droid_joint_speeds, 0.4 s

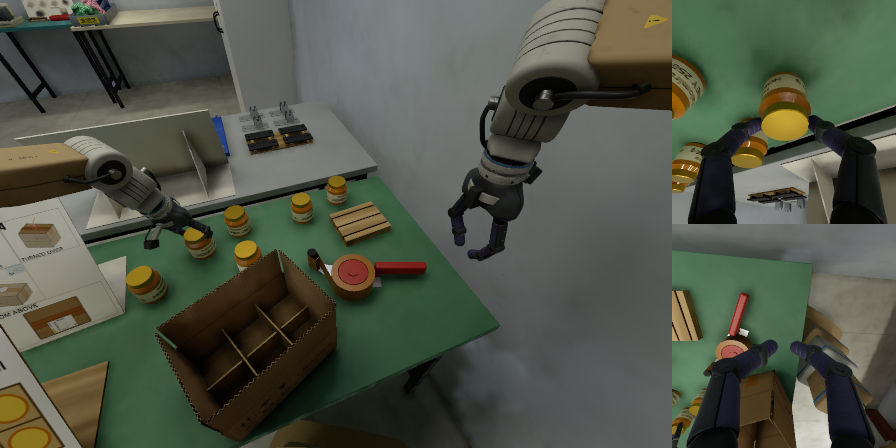R joints 120 8 -122 81 -70 34 -52, 436 -163 255, -4 -3 -100, -85 -53 5, 14, tips 0 -16 146, 0 15 147. L joints 88 50 -113 69 -47 -1 22, 520 459 81, 34 0 -94, -1 100 0, 48, tips 0 34 146, 0 -31 146. Torso joints 517. Base. Camera 101 15 627, 68 11 -72, 16 -99 0

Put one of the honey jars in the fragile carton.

[0.00, 0.00, 0.00, 0.01, 0.00, 0.00, 0.00, 0.89, 0.000, 0.000, 0.000, 0.000, 0.000, 0.000, 0.29, 0.14, 0.08, 0.33, -0.31, -0.05, 0.05, 0.74, 0.000, 0.000, 0.000, 0.000, 0.000, 0.000, 0.000, 0.000, 0.000, 0.000]
